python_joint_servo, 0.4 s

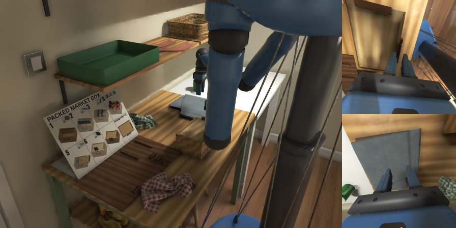R joints 7 24 83 0 -107 -26, 573 -276 157, 0 0 -100, -33 95 0, 40. L joints -52 -1 115 0 -114 154, 289 -49 149, 0 0 -100, -98 -21 0, 18. Torso joints 757. Base. Camera -367 870 815, 63 -61 -48, -69 -72 0
right.servo_j([0.123, 0.418, 1.446, 0.003, -1.862, -0.455])
right.gripper.move(0.040)
left.servo_j([-0.903, -0.014, 2.003, 0.001, -1.991, 2.688])
left.gripper.move(0.018)
torso.move(0.757)
base.move(0.000, 0.000, 0.000)

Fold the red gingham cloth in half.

right.servo_j([0.124, 0.417, 1.449, 0.003, -1.863, -0.456])
left.servo_j([-0.901, -0.014, 2.004, 0.001, -1.993, 2.687])
torso.move(0.797)
base.move(0.000, 0.000, 0.001)
